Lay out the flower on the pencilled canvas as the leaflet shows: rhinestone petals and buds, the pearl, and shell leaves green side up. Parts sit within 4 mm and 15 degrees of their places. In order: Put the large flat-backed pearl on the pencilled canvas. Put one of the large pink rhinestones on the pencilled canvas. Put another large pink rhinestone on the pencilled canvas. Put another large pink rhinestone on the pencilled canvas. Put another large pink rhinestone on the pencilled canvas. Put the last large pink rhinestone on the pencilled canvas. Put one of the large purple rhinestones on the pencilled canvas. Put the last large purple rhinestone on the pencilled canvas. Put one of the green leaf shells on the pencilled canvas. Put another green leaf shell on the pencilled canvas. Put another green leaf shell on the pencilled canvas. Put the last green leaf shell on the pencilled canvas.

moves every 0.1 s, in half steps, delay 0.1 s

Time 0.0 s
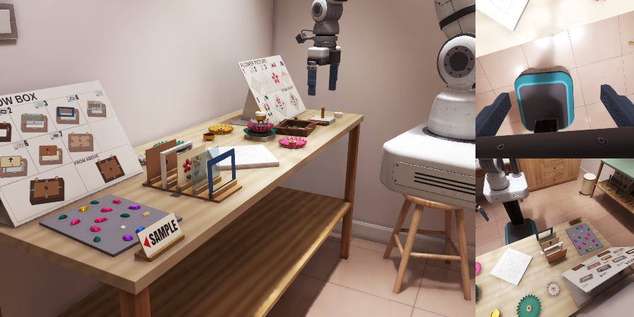C518 R557556580500600500565500576110e595433524

hold
B502500502
B509500507
B518500516
B526501526
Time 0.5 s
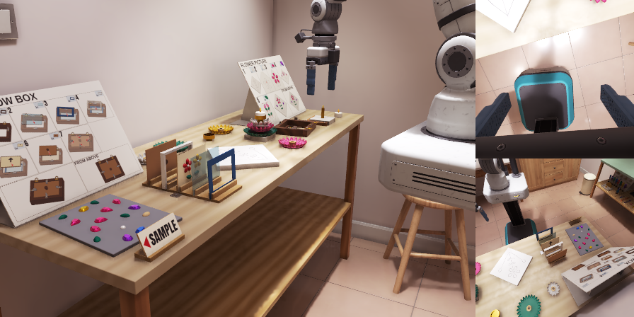C518 R553556582500600501564500577110e592433526

B534501536
R498500499 B541502545
B546503551
B550504556
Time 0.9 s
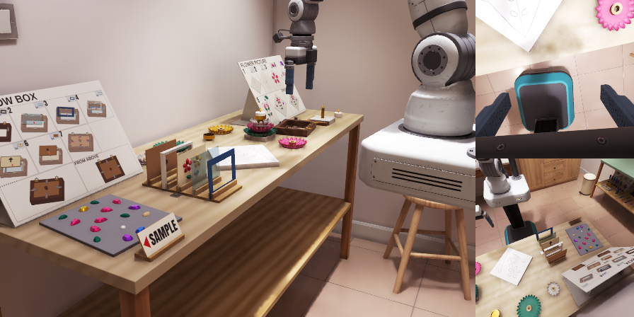C518 R531556585500600500557500582110e577433532

B552504558
B552505556
B550506553
B545507546
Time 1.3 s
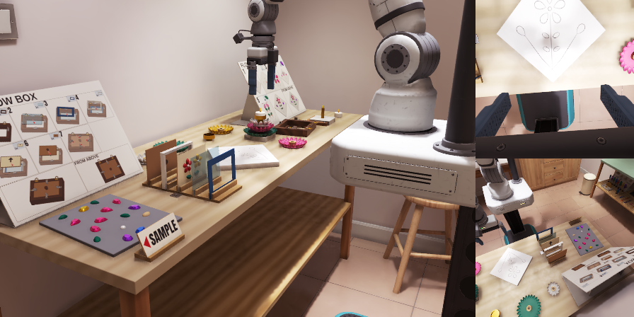C518 R501556583500600500544500590110e555433538

B538508535
B531509522
B523510510
R504498501 B514511500
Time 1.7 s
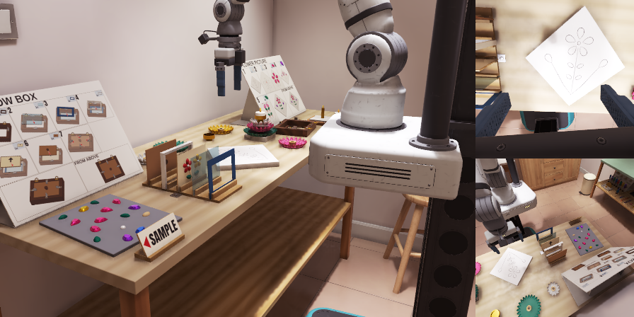C518 R485556581500600500536500593110e540433540

R504498501
hold
hold
hold
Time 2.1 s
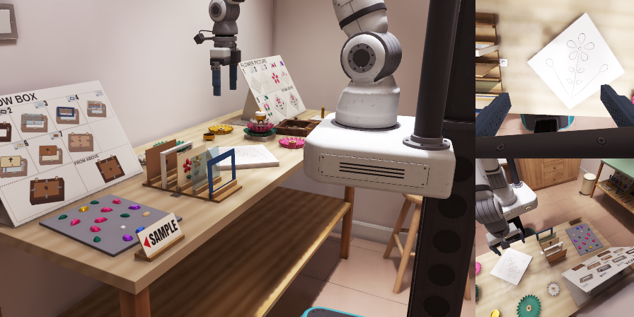C518 R485556582500600500537500593110e539433540

hold
hold
R495498484 B500500500
R486498462500502500500
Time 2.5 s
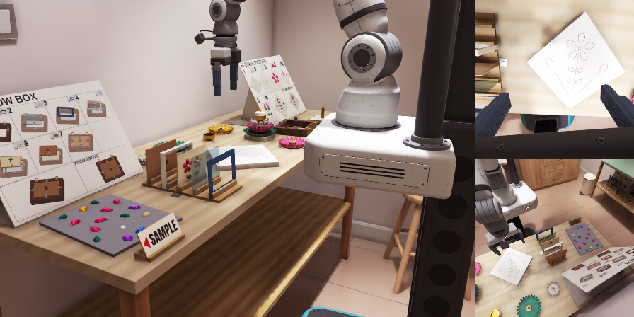C518 R485556580500600500537500593110e539433540

R478498436
R470498420500504500500
R464498405
R461496396500504500500
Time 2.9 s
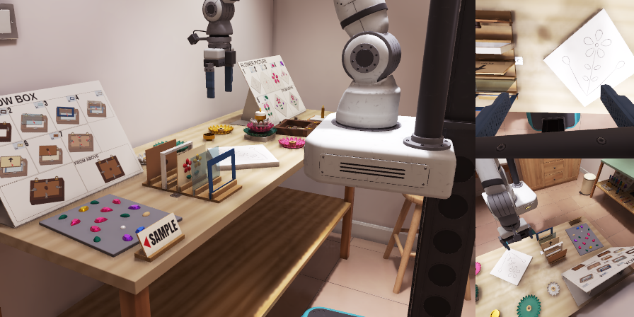C518 R479555566500600501539499592110e538432533

R461496388
R460498387497504500500
R459498389497504500500
R459498389
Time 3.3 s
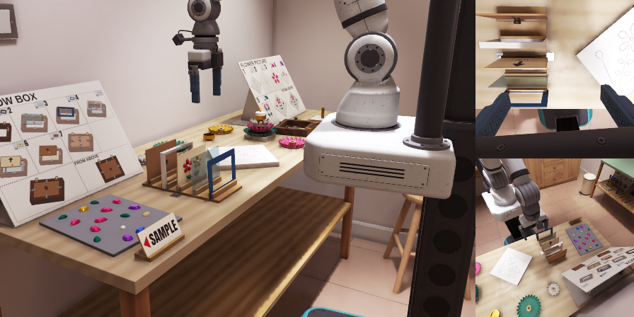C518 R470555541500600501542499591110e535432525

R459498389500504500500
R459498389
R459496389499504502500
R460496390497504500500
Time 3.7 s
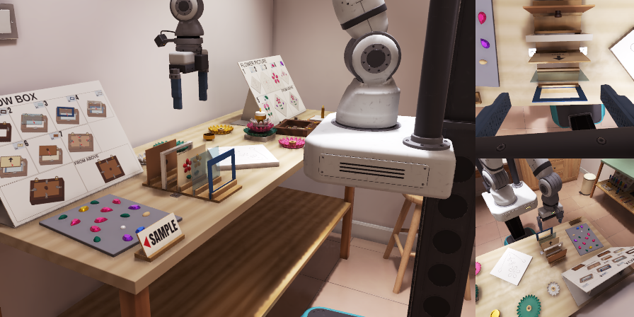C518 R462554522500600501544499590110e531433517

R459496389
R457498390498504499500
R459498389
R459498389499504502500
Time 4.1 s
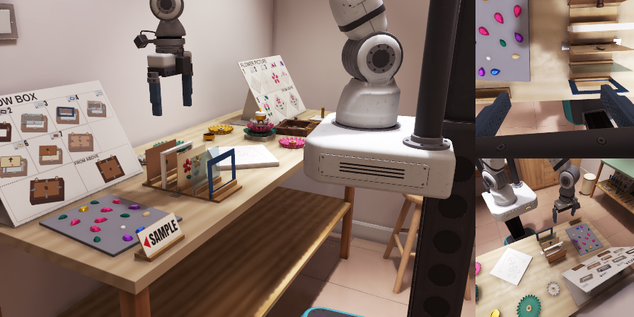C518 R453554497500600501546499589110e525436508

R459498389
R459498392499504502500
R461498398
R467498408498504499500
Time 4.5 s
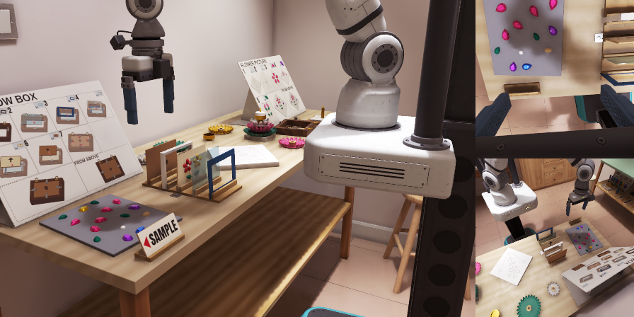C518 R446553478500600501548500588110e519441499

R473498427
R480498447
R489498472499502502500
hold
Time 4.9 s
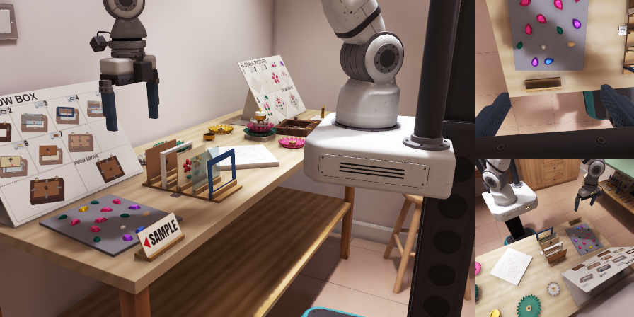C518 R442553467500600500550500587110e515445493

hold
hold
hold
R497518500500500500460
R493540500500500500460
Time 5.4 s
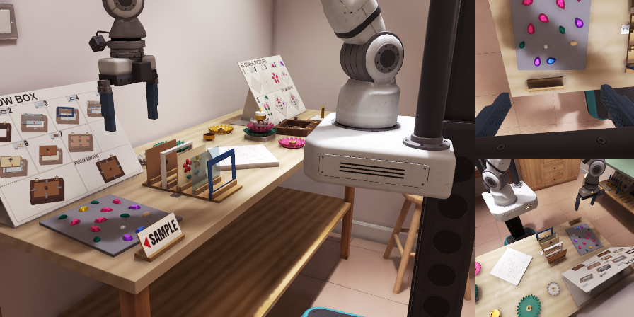C518 R441554467500600500550500587110e515445493

R487568500500500500460
R483584500500500500460
R482600501500500500460
R477610500500500500460
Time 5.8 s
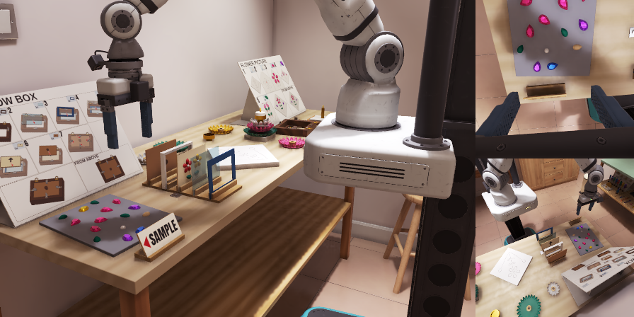C518 R438570467500600500550500587073e506453491

R470612500500500500460
R463606500499500502460
R471598498499500502461
R484592501
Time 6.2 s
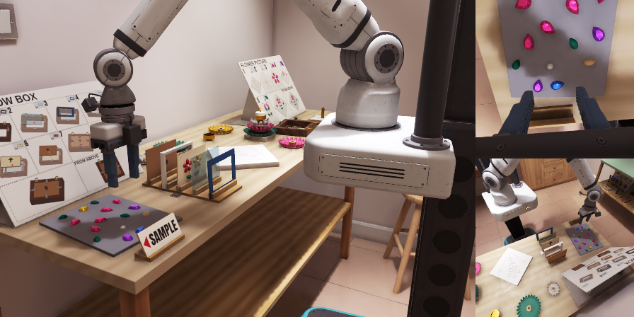C518 R432591467500600500550500587037e494467488

R496576499
R497556500
R500528500
R500510500
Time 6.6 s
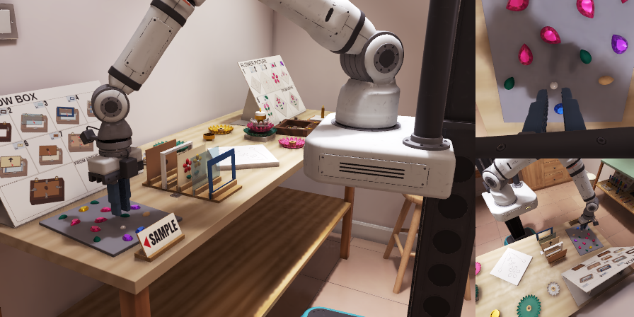C518 R431603467500600500550500587016e490475486

hold
hold
R501516498
R502530497
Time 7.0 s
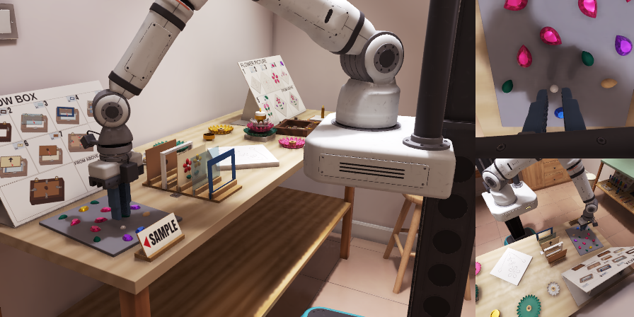C518 R432605467500600500550500587016e489476486

R502538497
R501530498
R502520501
R500510500
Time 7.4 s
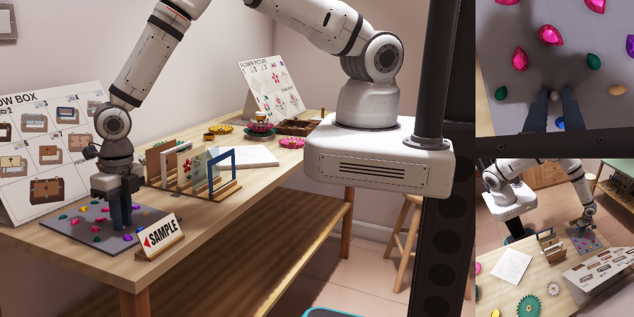C518 R432610466500600500550500587016e487480485

hold
hold
R500506500
R500504500500500500497
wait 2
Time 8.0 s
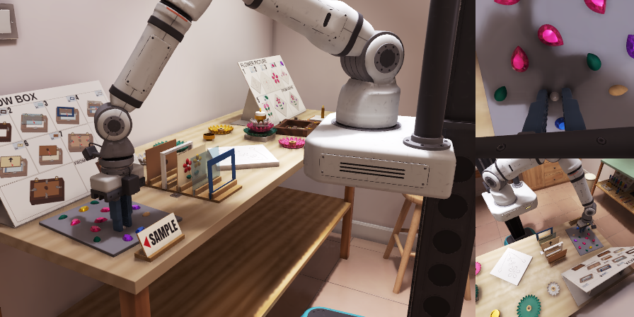C518 R432610466500600500550500587013e487480485

R500504500500500500497
hold
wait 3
R500484500
R502462501
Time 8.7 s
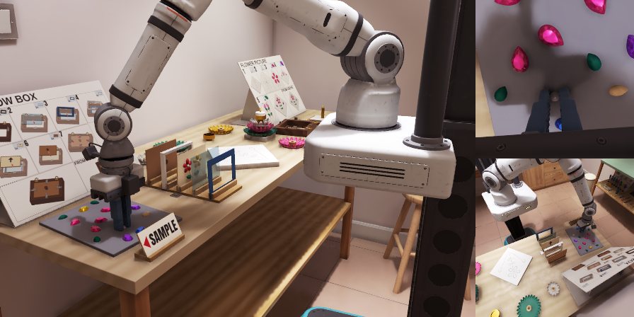C518 R432610466500600500550500587011e488479485

R502430504
R507410510
R514398525
R526398542
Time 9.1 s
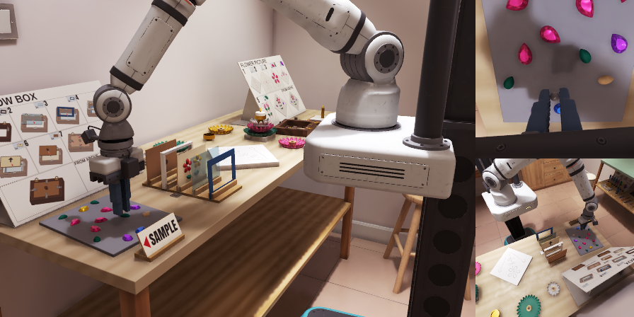C518 R432596468499600500550500587011e494467488

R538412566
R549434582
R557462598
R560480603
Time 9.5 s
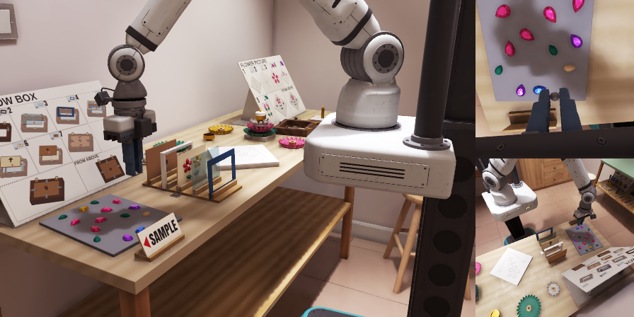C518 R442579484499600500550501587011e504453498

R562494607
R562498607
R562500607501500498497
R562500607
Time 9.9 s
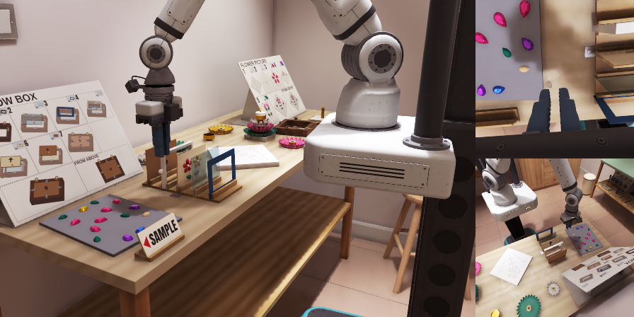C518 R454579505500600500550501587010e510446509

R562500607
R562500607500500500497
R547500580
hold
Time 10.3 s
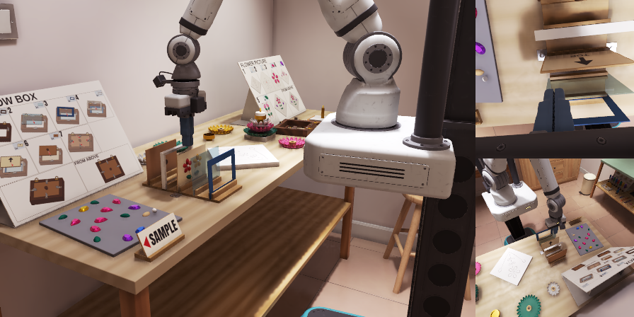C518 R466579525499600499550501587000e516442520

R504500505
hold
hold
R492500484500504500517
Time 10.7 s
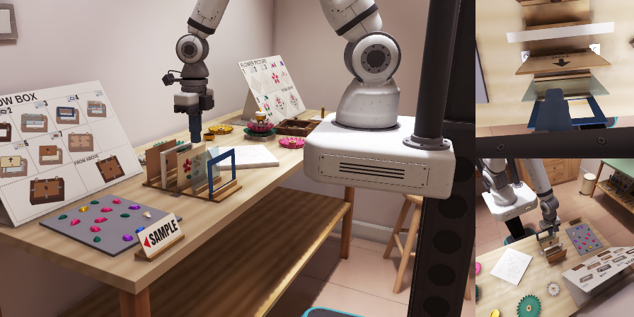C518 R467579526500600499550501587000e516442520

R482502464500508500500
R470504440500512500500
R461504426500514500500
R453504410500516500500
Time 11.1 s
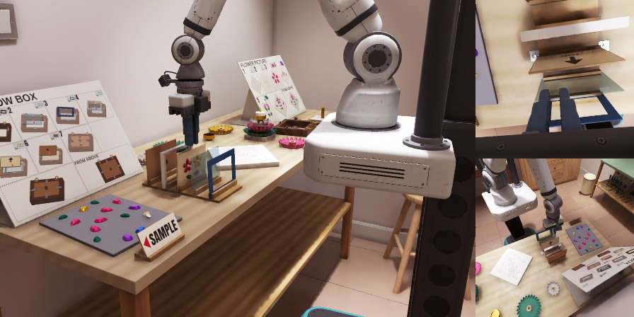C518 R463579518500600500555501583017e513443515

R449504401500516500500
R448508396500516500500
R447512397500516500500
R449530401500518500500
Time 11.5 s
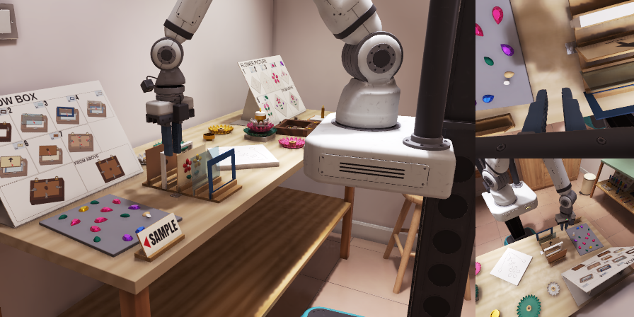C518 R451581495500600500565500576017e507449504

R455548411500518500500
R465568431499516502500
R476576455499516502500
R488570476497514500500
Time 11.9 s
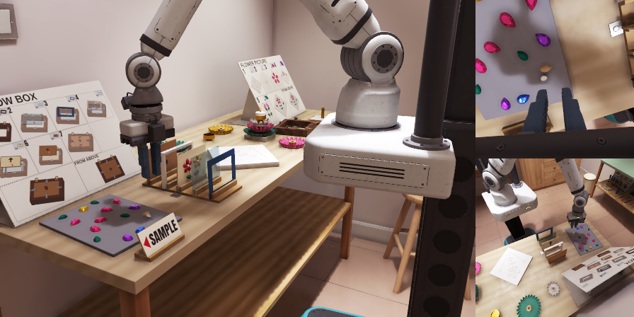C518 R444591482500600501573500569017e498460495

R494554491498510499500
R500528497500506500500
R502510501
hold
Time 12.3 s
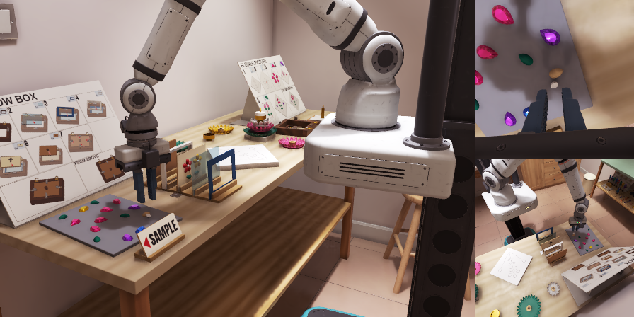C518 R443600480501600500577499564017e494465493

hold
hold
R501504498487500490500
R502506497477500480500
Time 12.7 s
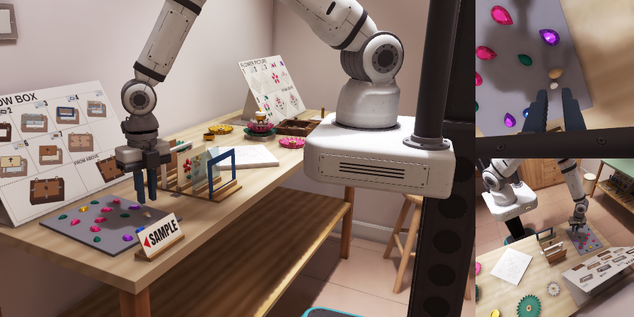C518 R443600480501600500577499564017e494466494

R501510498469500474500
R502508497468500473500
R504506495468500473500
R502506497469500474500
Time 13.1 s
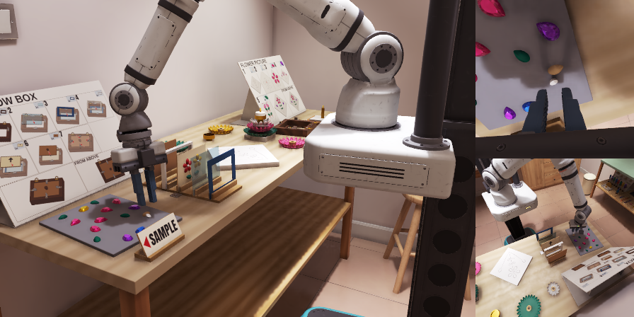C518 R443602479518596480577499564017e488472501

R502508497469500474500
R502506497468500473500
R502504497466500475500
R501504498470500477500
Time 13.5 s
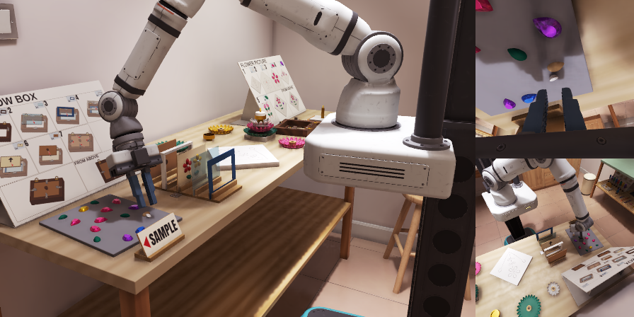C518 R444603478534585460577499564017e481483507

R501510498481500486500
R501520498
R501524498
R501524498
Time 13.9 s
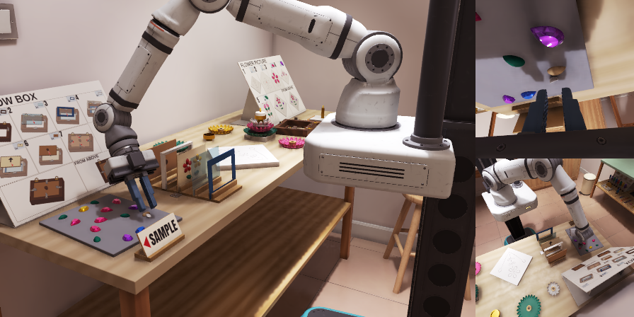C518 R444606478541577451577500564017e478489510

R500514500
R500506500
hold
R500500500500502500497
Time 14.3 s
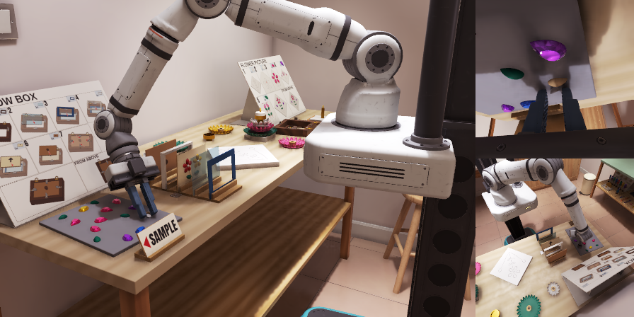C518 R444608478541577451577500564017e478491509

R500500500501500498496
hold
R500498500500500500497
hold
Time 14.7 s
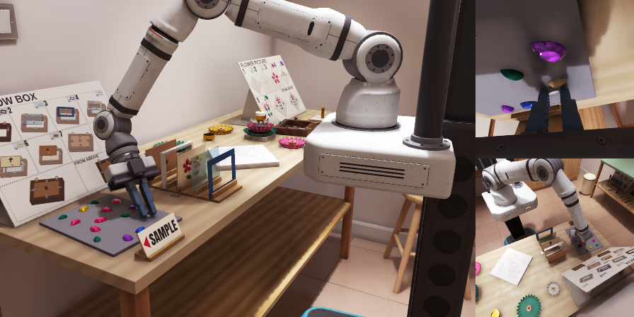C518 R444608478541577451577500564011e478491509

hold
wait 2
R500488500
R500480500502500501500
R501482498510500510500
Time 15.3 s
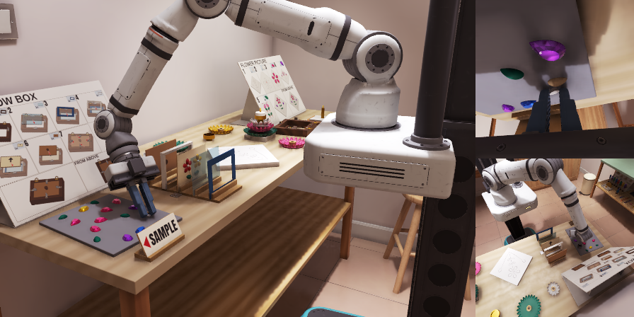C518 R444607478541577451577500564011e479489510

R503496500523500520500
R504504498531500526500
R503504500534500525500
R500504500532500524500
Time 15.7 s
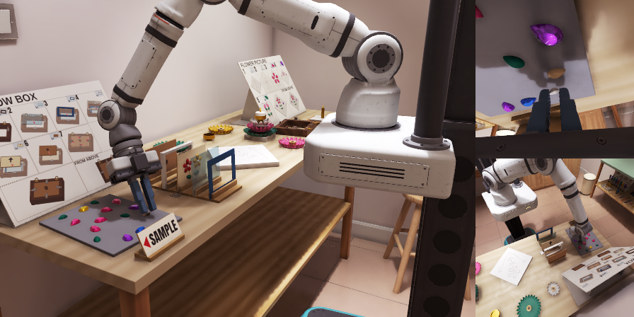C518 R444606478530588463577500564011e483480504

R500502500531500526500
R500502500531500526500
R500500500532498527500
R500500500532498527500
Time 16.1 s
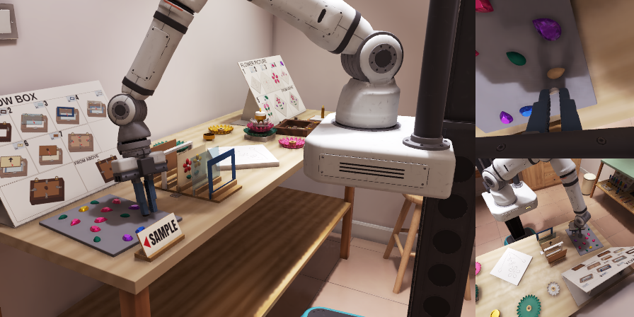C518 R444607478512598486577500564011e488473496

R500500500529500524500
R501504498518500516500
R500508500
R499512502502500501500
